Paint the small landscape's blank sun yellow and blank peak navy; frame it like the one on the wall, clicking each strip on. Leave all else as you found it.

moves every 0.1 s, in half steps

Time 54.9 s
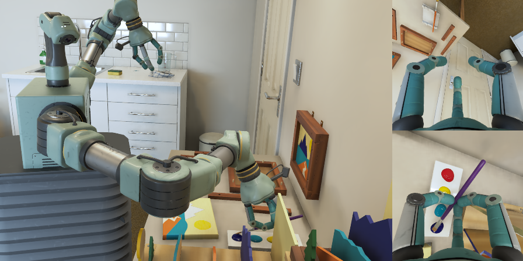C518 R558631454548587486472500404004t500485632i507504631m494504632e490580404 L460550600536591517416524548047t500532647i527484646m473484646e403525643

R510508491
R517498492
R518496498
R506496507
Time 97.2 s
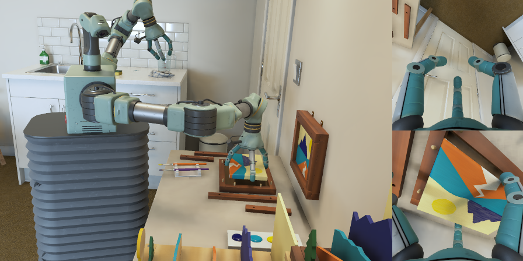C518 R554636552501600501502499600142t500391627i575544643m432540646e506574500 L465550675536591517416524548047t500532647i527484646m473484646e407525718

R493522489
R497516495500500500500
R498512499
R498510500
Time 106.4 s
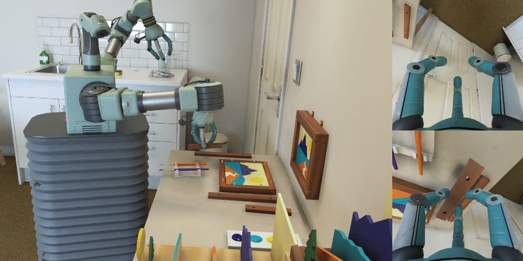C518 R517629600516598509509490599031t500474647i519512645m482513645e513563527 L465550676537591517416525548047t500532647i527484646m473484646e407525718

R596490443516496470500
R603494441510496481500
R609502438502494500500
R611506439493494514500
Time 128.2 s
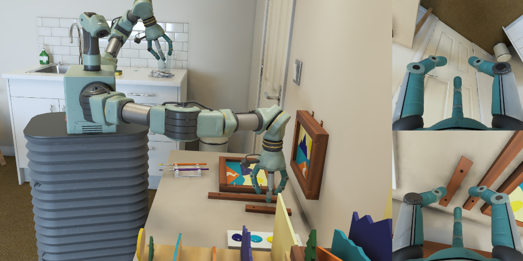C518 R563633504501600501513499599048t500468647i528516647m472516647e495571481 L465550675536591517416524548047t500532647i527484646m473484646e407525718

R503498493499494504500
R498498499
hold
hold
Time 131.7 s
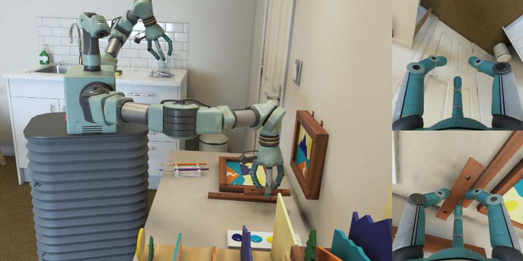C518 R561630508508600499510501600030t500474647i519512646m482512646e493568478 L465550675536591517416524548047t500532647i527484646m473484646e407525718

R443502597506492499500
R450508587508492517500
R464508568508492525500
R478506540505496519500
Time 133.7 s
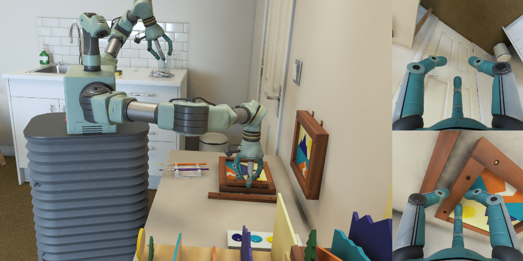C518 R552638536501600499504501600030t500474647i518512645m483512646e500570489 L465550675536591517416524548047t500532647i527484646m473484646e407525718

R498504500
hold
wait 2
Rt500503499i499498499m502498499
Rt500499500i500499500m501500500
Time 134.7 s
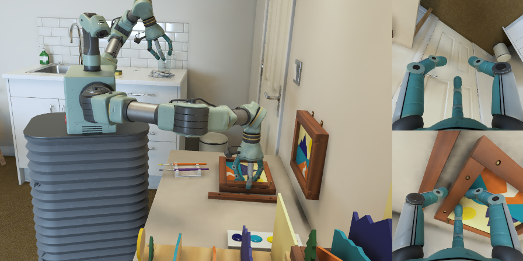C518 R552639536501600499504501600037t500470647i521514645m480514646e500570489 L465550675536591517416524548047t500532647i527484646m473484646e407525718

Rt500497500i506503501m492503501
Ri505502501
hold
Rm498500500
R498488500
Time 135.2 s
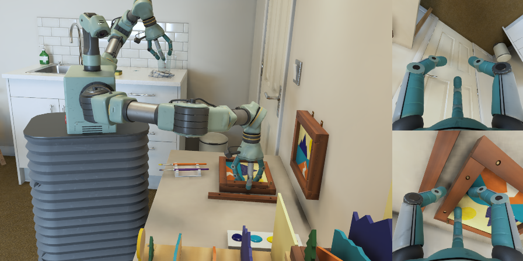C518 R552639536501600499504501600047t500467647i527516646m473516647e500570489 L465550675536591517416524548047t500532647i527484646m473484646e407525718

R498472500
R498466490i501500500
R496476474
R494494466
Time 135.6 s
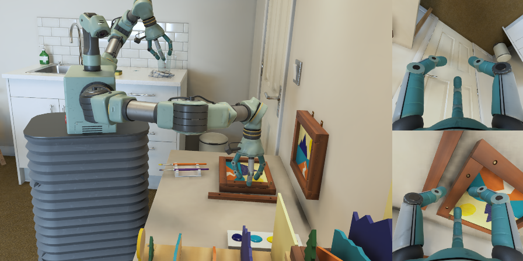C518 R552635535501600499504501600048t500467647i527516646m472516647e499568487 L465550675536591517416524548047t500532647i527484646m473484646e407525718

R495508470502500501500
R496518482
R498522492
R497528497
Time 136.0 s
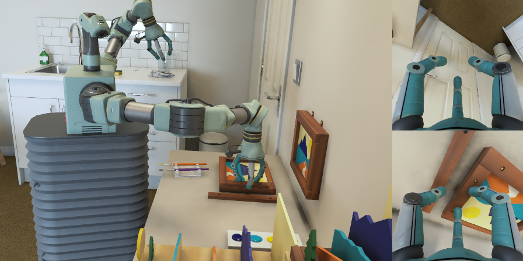C518 R551636531500600500504500600048t500467647i528516646m473516646e498570485 L464550675537591517416524548047t500532647i527484646m473484646e407525718

R497534497498500500500
R497536495i500500502
R496536493
Ri500502503m500503502
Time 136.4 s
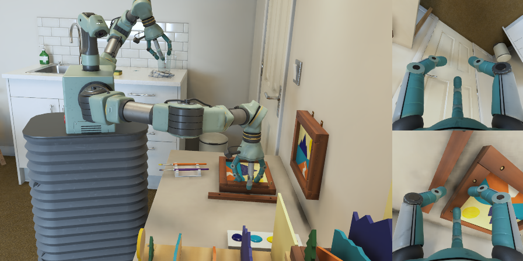C518 R551637532501600502504498600047t500467647i528514644m472514645e498570485 L464550676537591517416525548047t500532647i527484646m473484646e408525718

Ri500503504m500503503
hold
Rm500504503
R496526491i500504504
R496512491m499505503
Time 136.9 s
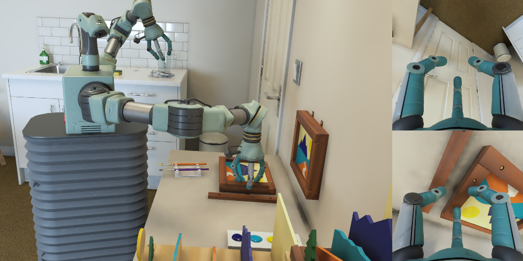C518 R551636532501600502504498600047t500467647i528514645m472514646e498570485 L464550676537591517416525548047t500532647i527484646m473484646e408525718

R496492493i500505504
R497470495m499504502
R493462487497500497500i501502502
R483464471498504490500i501499499m500499499
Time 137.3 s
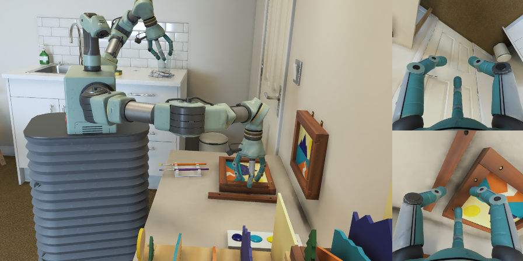C518 R551633530500600500504500600051t500467647i528519649m472519648e497568485 L465550675536592517416524548047t500532647i527484646m473484646e408525718

R476484456i500497498m500498499
R477504456500506500500m500498499
R484512467501504506500i500499499
Rm500499499
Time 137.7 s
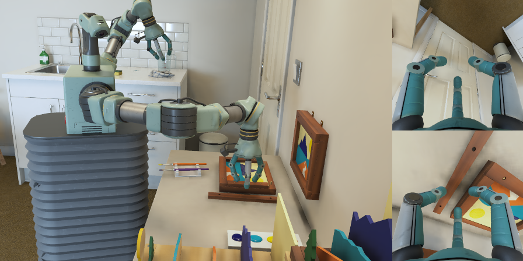C518 R548632523502600500507500600049t500467647i528516647m472517647e493568478 L464550675537591517416525548047t500532647i527484646m473484646e407525718

R497504495
R498498499500500502500
hold
hold
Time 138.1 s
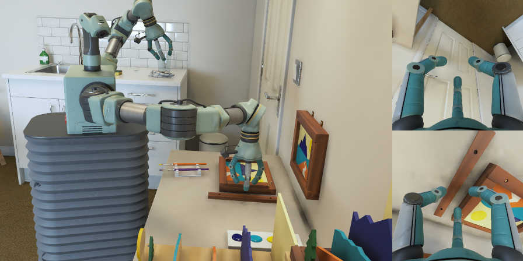C518 R548633522500600500508500600048t500467647i528516647m472516646e492569478 L465550675536592517416524548047t500532647i527484646m473484646e407525718

R498498500
R500510502
R503532503
R503550503498498500500e511516512
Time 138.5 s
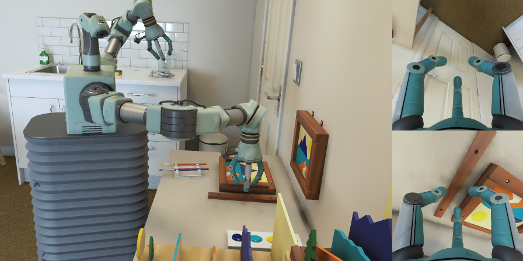C518 R548635522500600500508500600049t500467647i528516647m472516646e493570478 L465550675536591517416524548047t500532647i527484646m473484646e407525718

R502554501e511518512
R502546500e508520508
R500534500
R498522500
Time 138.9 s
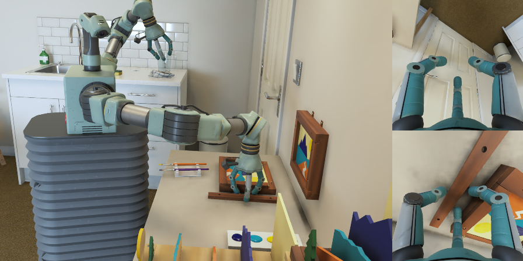C518 R549644522500600500507500600048t500467647i528515647m472516646e494573480 L465550675536591517416524548047t500532647i527484646m473484646e407525718

hold
Rt500501500i500501500
hold
Ri500502500
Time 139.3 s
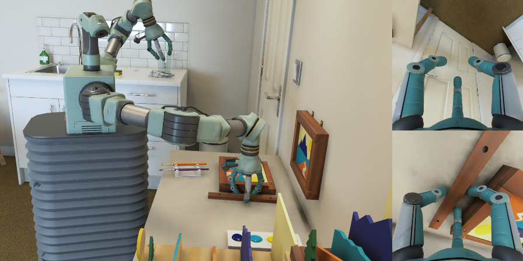C518 R549645523500600500507500600048t500467647i528515646m472516646e494574480 L465550675537591517416524548047t500532647i527484646m473484646e407525718

hold
Rt500506499i496499500m504498500
hold
Rt500505500
Rt500504500i496499500m504498500
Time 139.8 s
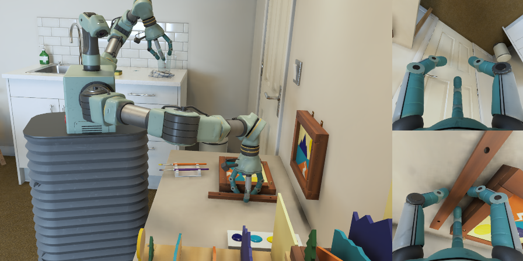C518 R549645523500600500506500600041t500473646i526514646m475514646e494574480 L465550675536591517416524548047t500532647i527484646m473484646e407525718

Rt500504500
Rt500505500i496499500m503498500
Rt500499500i501501500m504498500
Rt500499500
Rm504497500
hold
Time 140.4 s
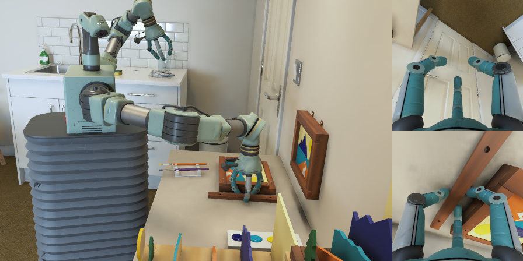C518 R549645523500600500507500600037t500473647i525514646m479513646e494573480 L465550675536591517416524548047t500532647i527484646m473484646e407525718

Rm504497500
Rm504497500
Rm504497500
Rm504497500
Rt500503499i498500500m503498499
Rt500506498i494497498m506496497
R496496499t500507498i493497498
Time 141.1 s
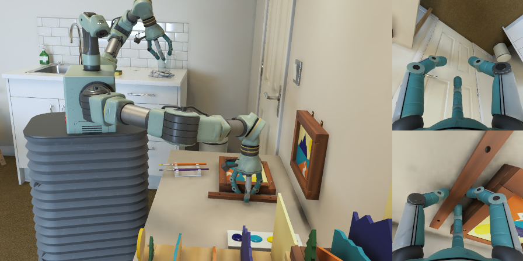C518 R549645523501600500507500600033t500474646i522513645m482512646e494574480 L465550675536591517416524548047t500532647i527484646m473484646e407525718

R496480499m505495497
R492450502500502500500i498498499
R484418504501504498500m504494498
R461402509501512494500
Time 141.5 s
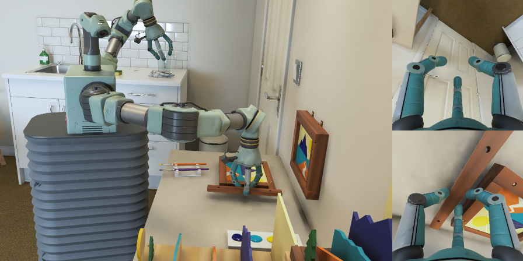C518 R547636523501600500508500600031t500474646i520513645m483512646e493570479 L465550675536591517416524548047t500532647i527484646m473484646e407525718

R427410515502522489500
R402426521503532485500
R391440527506538482500i500497500m503494498
R401452533506540482500
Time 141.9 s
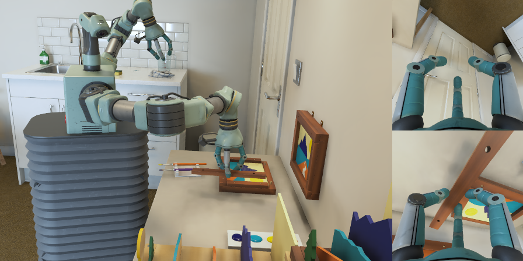C518 R532623527511599501526496596031t500474647i521512645m483511646e484564471 L464550675536591517416524548047t500532647i527484646m473484646e407525718

R418462537509542484500
R446472543509544486500
R474482545509544486500m502494499
R495490548509544488500
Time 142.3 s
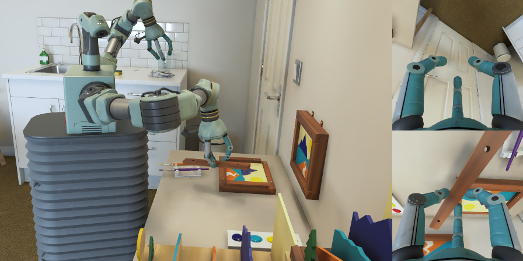C518 R523619534521598502550488586031t500474647i521512645m483511646e481561468 L465550675536591517416524548047t500532647i527484646m473484646e407525718

R507496550512544491500
R516498552513546493500
R518498553513546495500
R521498555512546497500e541470552
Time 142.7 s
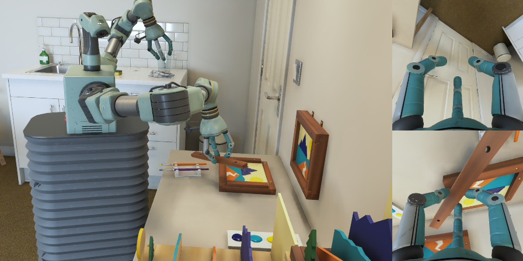C518 R526619542525597502568481570031t500473647i521512645m483511646e487558475 L465550675536591517416524548047t500532647i527484646m473484646e407525718

R521498555511544502500e541472554
R523498554512544506500
R524498552510544508500i501497500m502494498
R532504548511544510500
